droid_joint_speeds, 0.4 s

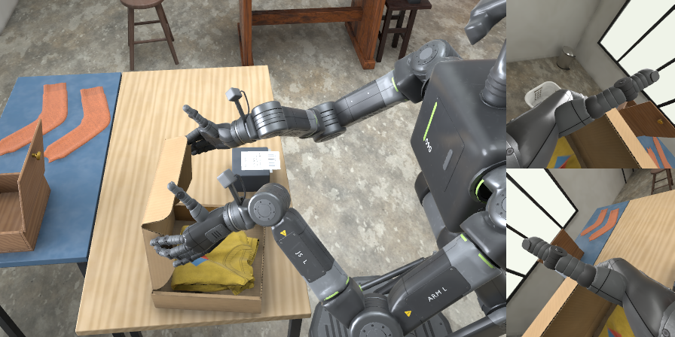R joints 44 14 -35 103 -2 -85 131, 619 -103 294, 75 52 -40, 43 -85 -30, 73, tips 123 19 41, 21 106 124, 4 109 125, -12 109 121, -34 116 93. L joints 46 16 -36 99 7 -76 125, 635 78 294, 65 -65 -40, -58 -76 29, 74, tips 123 -19 41, 21 -108 123, 4 -109 125, -13 -108 121, -34 -117 92. Torso joints 360. Base. Camera 509 689 1088, -4 -69 -73, -100 7 0

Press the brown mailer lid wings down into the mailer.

[-0.03, 0.05, 0.05, 0.04, 0.15, 0.10, -0.05, 0.25, 0.000, 0.000, 0.000, 0.000, 0.000, 0.000, 0.000, 0.000, 0.000, 0.000, 0.000, 0.000, 0.000, 0.000, 0.000, -0.02, 0.03, 0.04, 0.02, 0.15, 0.06, -0.07, 0.38, 0.000, 0.000, 0.000, 0.000, 0.004, 0.000, 0.000, 0.004, 0.001, 0.000, -0.002, -0.002, 0.000, 0.000, 0.000, 0.000, 0.000, 0.000, 0.000]
